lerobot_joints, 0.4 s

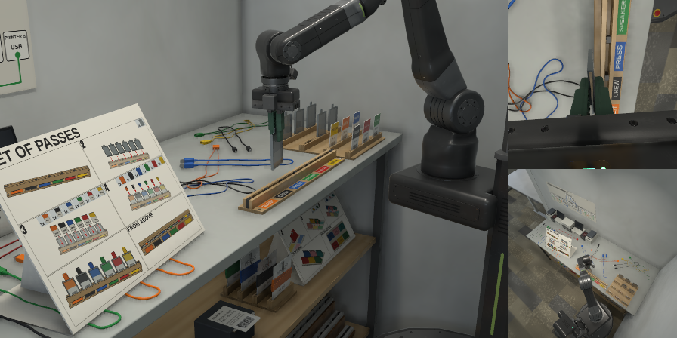R joints -69 34 82 0 66 139, 299 439 1031, -1 -4 -100, -94 -35 2, 6. Torso joints 493. Base. Camera -723 1481 1413, 69 -65 -31, -69 -73 0
{"j1.pos": -69.1, "j2.pos": 34.2, "j3.pos": 81.8, "j4.pos": -0.4, "j5.pos": 66.1, "j6.pos": 138.9, "grip.pos": 5, "t1.pos": 493.4, "forward.pos": 0.0, "left.pos": 0.0, "turn_left.pos": 0.0}

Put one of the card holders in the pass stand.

{"j1.pos": -76.6, "j2.pos": 40.7, "j3.pos": 71.2, "j4.pos": -0.2, "j5.pos": 68.7, "j6.pos": 149.4, "grip.pos": 0, "t1.pos": 493.4, "forward.pos": 0.0, "left.pos": 0.0, "turn_left.pos": 0.0}
